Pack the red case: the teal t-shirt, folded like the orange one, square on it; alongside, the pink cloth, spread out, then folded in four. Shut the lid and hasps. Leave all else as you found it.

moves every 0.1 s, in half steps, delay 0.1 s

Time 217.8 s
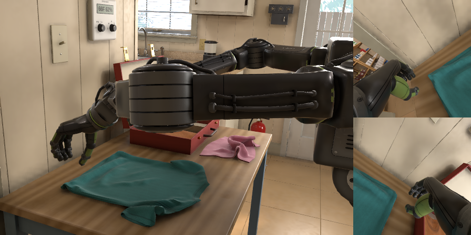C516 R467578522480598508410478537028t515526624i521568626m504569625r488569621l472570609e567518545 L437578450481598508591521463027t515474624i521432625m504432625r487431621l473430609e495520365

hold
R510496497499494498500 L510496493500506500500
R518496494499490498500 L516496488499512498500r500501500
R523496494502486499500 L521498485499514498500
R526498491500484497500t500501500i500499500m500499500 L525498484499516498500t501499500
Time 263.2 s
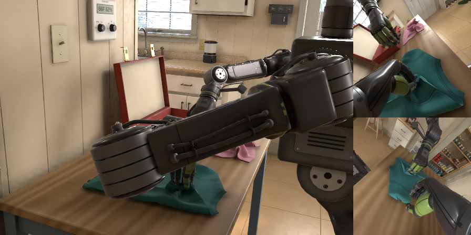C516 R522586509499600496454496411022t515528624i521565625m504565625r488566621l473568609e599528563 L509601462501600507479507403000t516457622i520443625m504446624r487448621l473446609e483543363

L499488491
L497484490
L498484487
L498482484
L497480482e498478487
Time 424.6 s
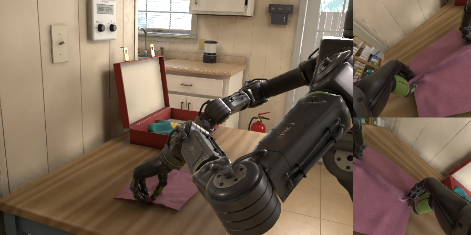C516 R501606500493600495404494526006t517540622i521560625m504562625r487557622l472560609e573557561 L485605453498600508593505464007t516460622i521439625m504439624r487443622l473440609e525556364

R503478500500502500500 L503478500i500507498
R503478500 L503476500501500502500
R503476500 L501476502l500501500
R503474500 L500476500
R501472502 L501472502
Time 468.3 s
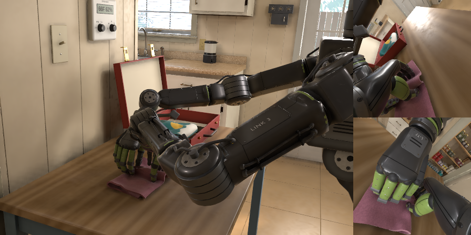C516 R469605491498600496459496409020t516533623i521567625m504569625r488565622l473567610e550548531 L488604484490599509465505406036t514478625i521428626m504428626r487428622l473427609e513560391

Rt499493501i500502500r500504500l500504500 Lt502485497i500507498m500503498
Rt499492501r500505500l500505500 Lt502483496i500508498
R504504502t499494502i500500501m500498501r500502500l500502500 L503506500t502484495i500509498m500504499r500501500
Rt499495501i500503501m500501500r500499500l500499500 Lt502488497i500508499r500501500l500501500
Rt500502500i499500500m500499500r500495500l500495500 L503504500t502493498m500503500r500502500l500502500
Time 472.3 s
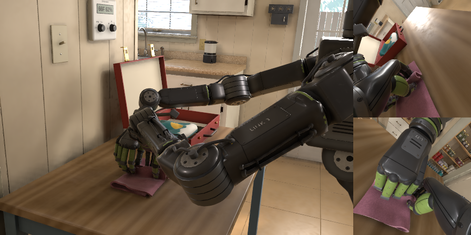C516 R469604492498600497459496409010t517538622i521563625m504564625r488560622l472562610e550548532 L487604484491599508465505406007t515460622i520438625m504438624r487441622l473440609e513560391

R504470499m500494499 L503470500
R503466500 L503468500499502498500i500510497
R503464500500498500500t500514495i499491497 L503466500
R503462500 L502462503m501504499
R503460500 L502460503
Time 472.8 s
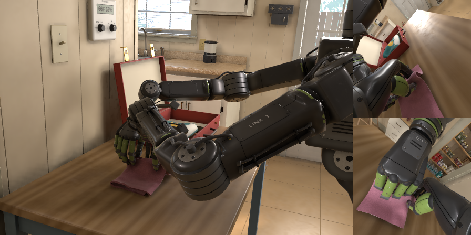C516 R469597492498600497459496409010t517538623i521562625m504563625r488559622l472561610e550545534 L488597484491599508464504407007t515460622i521438625m504438624r487441622l473440609e512557391

R504456502m501494498r500499500l500499500 L503458500
R504452502i500490497 L503454500r500502500l500501500
R504450502 L502450503
R504448502 L504448505i499510497
R506446505 L505446506
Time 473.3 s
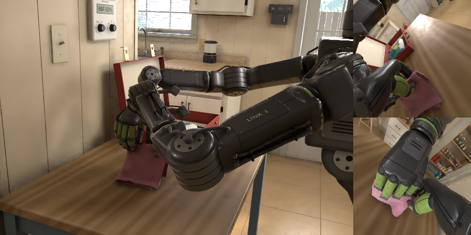C516 R469585492498600497459496409009t517538623i521562625m504563625r488558622l472560609e549541537 L487585484491599508464504407007t515460622i521438625m504438625r487442622l473441609e509552391

R506446505e497470510 L505446506
R506448508t500515494 L506448508t502486495
R507452510 L507452513
R509456516 L508456519m500504499
R513454528 L513456528i500511497
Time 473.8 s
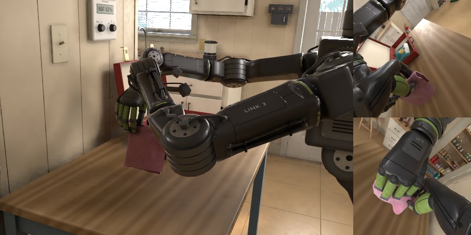C516 R470571493498600497459496409009t517538623i521562625m504563625r488558622l472560609e549534540 L488571486491599508464504407007t515460623i521438625m504438625r487442622l473441609e506547394

R518456539 L515456538l500501500
R521458546 L520458548t502485494m500505498r500501499
R522462551 L522464551i499511496r500502499
R523468552 L523470552e491476549
R524476554 L523476552
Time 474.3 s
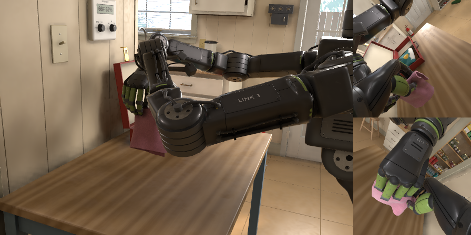C516 R474560504498600497459496409009t517538623i521562625m504563625r488558622l472560609e552530548 L492561497492599508464504407006t515460623i521439625m504439625r487443622l473442609e503541404

R523484552 L520484552
R522490551 L522492551
R521494549 L522494551
R524494550e520496528 L522494551
R524494550e520492528 L524494550
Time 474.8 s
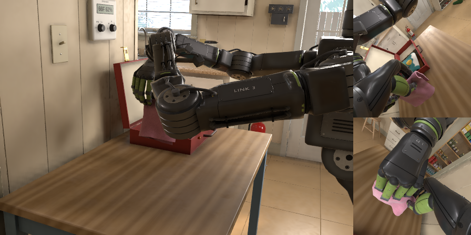C516 R479557518498600497460496409009t517538623i521562625m504563625r488558622l472560609e558530557 L498557511492599507464504407006t515460623i521439625m504439625r487444621l473442609e503538417

R522494551 L524496550
R521496549 L521496549
R522498548 L520498548
R520496545 L520496545501498502500
R520496542 L519496540
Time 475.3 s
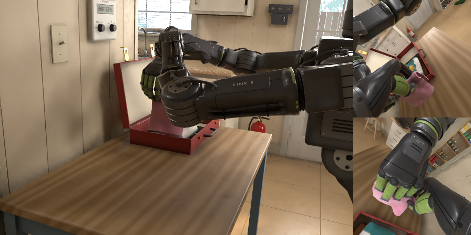C516 R485556533498600496459496409009t517538623i521562625m504563625r488558622l472560609e564529565 L503556525492599507464504407006t515460623i521439625m504439625r487444621l473442609e505536430

R519498536 L517498537
R517498534 L515498534
R514498529 L514496529
R511496522 L511496522
R507496510 L507498510
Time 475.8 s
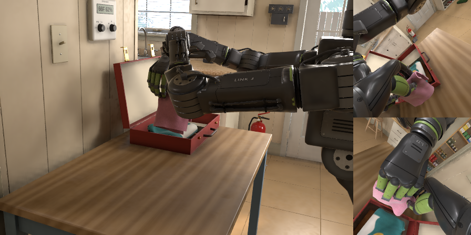C516 R489556544498600496459496409009t517538623i521562625m504563625r488558622l472560609e569529569 L508556536491599507465504406006t515460623i521439625m504439625r487444621l473442609e508534440

hold
hold
hold
R502498496
R502498496 L502498496
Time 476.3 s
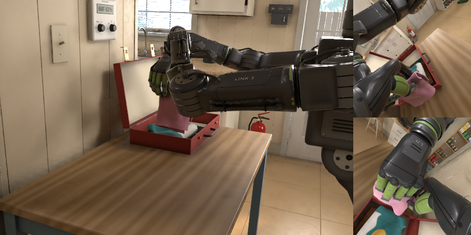C516 R490556545498600496459496409009t517538623i521562625m504563625r488558622l472560609e569529569 L508556538491599508465504406006t515460623i521439625m504439625r487444621l473442609e509533441

R503498493 L503498493
R501498492
hold
hold
hold
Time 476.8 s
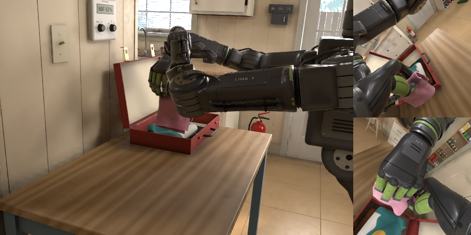C516 R490556545498600497460496409009t517538623i521562625m504563625r488558622l472560609e569530569 L509556537491599508465504406006t515460623i521439625m504439625r487444621l473442609e508534441

hold
hold
B500496500
B501489500
B502480500
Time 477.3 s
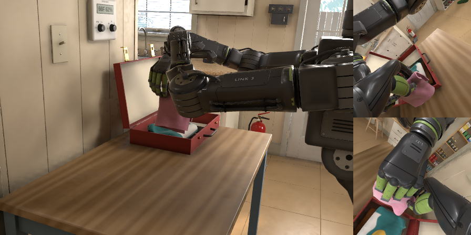C516 R490556545498600497460496409009t517538623i521562625m504563625r488558622l472560609e569530570 L509556538491599508465504406006t515460623i521439625m504439625r487444621l473442609e509534442

B503471500
B504463500
B505457500
B506452501
B506447501
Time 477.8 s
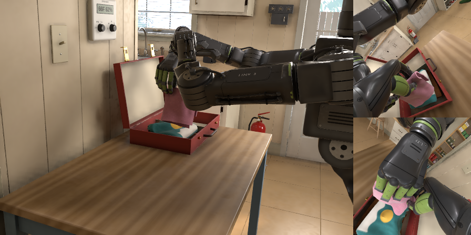C516 R495556564498600497459496409009t517538623i521562625m504563625r488558622l472560609e574530586 L514556557491599508465504406006t515460623i521439625m504439625r487444621l473442609e513534458

B506444500
B506443500
B506442501
B506443501
B506444500
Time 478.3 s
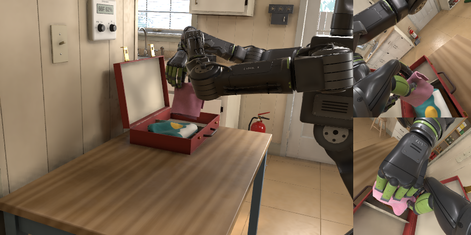C516 R504556594498600496460496409009t517538623i521562625m504563625r488558622l472560609e582530615 L522556587491599508465504406006t515460623i521439625m504439625r487444621l473442609e522534487

B506448500
B505453500
R501496494500500500500 B504459500
B504466500
B503474501
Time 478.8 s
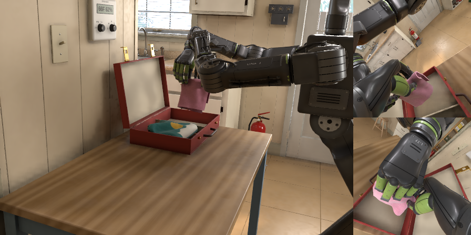C516 R511556620498600496460496409009t517538623i521562625m504563625r488558622l472560609e589529642 L530557612491599507465504406006t515460623i521439625m504439625r487444621l473442609e529534513

R500498493 B502482501
B501490500
hold
hold
hold
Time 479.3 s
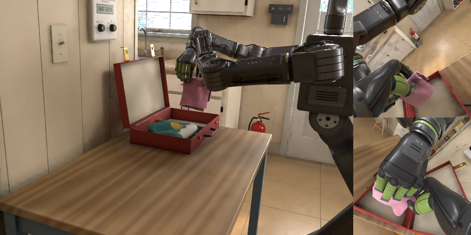C516 R512556625498600496460496409009t517538623i521562625m504563625r488558622l472560609e591530650 L531556618491599508465504406006t515460623i521439625m504439625r487444621l473442609e531534521

hold
hold
hold
hold
hold
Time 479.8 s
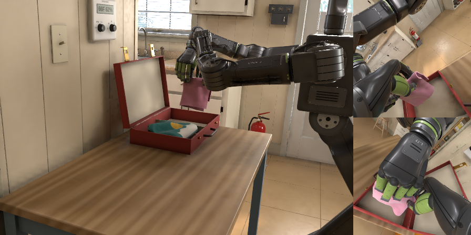C516 R512556626498600496460496409009t517538623i521562625m504563625r488558622l472560609e592530650 L531557619491599507465504406006t515460623i521439625m504439625r487444621l473442609e532534522

hold
hold
hold
hold
hold
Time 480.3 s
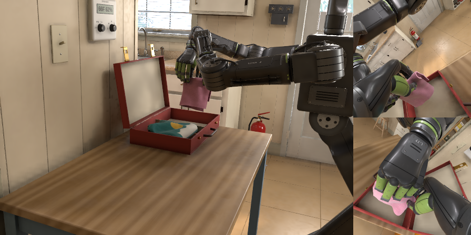C516 R512556625498600496460496408009t517538623i521562625m504563625r488558622l472560609e592530650 L531556618491599508465504406006t515460623i521439625m504439625r487444621l473442609e532534522

hold
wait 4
R503498498
R503498500502500499500 L502498499503500500500
R504500502506500498500 L504500502506500498500
R504502502509500496500 L504502502509500496500
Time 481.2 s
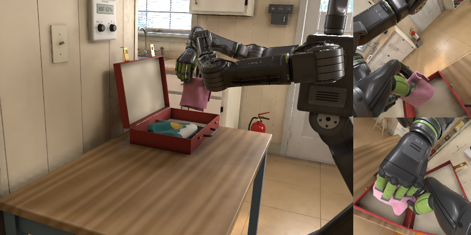C516 R512556626499600497460497408009t517538623i521562625m504563625r488558622l472560609e592530650 L531557619491599509465505406006t515460623i521439625m504439625r487444621l473442609e532534522

R504504502509500496500 L504502502509500496500
R502506503510500497500 L502506503512500496500
R505510504512500496500 L504510505514500495500
R505514504514502495500 L505514504514500495500
R505516504515502494500 L505516504514500495500
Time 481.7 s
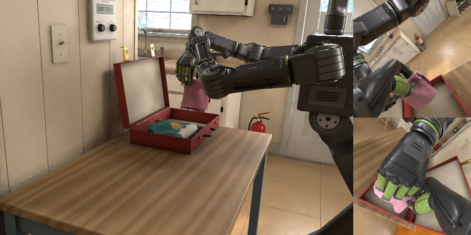C516 R513559628503600507460508409009t517538623i521562625m504563625r488558622l472560609e591528650 L532559621496598519466517408006t515460623i521439625m504439625r487444621l473442609e532539520

R504518505515500494500m500494498 L505520504514500495500
R504520502515500494500 L505522504515500494500
R504524502515500494500 L504524502515500494500
R504526502515500494500 L504526502515500494500
R504530502514500495500 L504530502516500495500
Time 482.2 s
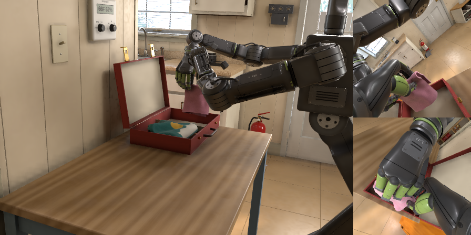C516 R514565630509597521460523411009t517538623i521561625m504562625r488558622l472560609e590528649 L533565623501595532467531411006t515459623i521439625m504439625r487444621l473442609e534548516

R504534502514500495500 L504534502514500495500
R503534500512500496500 L503536500512500496500
R503532498510500497500 L503534498509500496500
R501528494506500498500 L501530494508500497500
R500524493503500498500 L501526494
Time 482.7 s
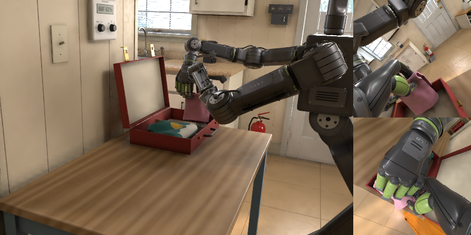C516 R515575631513594531461534414009t517538623i521561625m504562625r488558622l472560609e589531647 L534575624505590542469542415005t515459622i521439625m504439625r487444621l473442609e538558513

R500520493 L500522493502500499500
R501516494503500500500 L501516492502500499500
R502508496 L501508494
hold
hold
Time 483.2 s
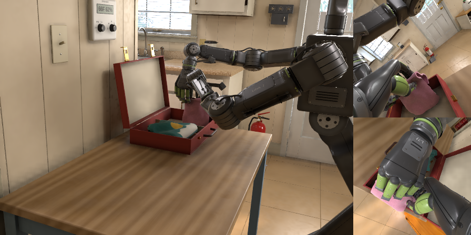C516 R514579631513594533461535415008t517538623i521561625m504562625r488558622l472560609e588534646 L533580623506590544469543415005t515459622i521439625m504439625r487444621l473442609e540562511

hold
R500498497
hold
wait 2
R505492504506500498500 L505492504506500498500
R505488511513500493500 L508490511514500495500
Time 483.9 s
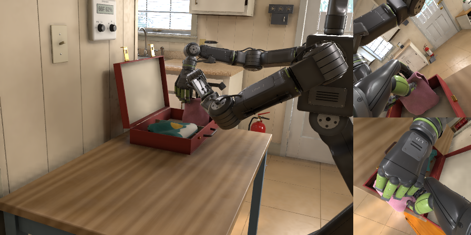C516 R514579631513593533461536415008t517538623i521561625m504562625r488558622l472560609e588534646 L533579624506589544469544416005t515459622i521439625m504439625r487444621l473442609e540562512

R506490515517500493500 L508492514520500493500
R508496514519500492500 L508496514520500493500
R507500510519500492500 L508500511519500492500
R505502506517500493500 L509502509515500494500
L504502502509500496500
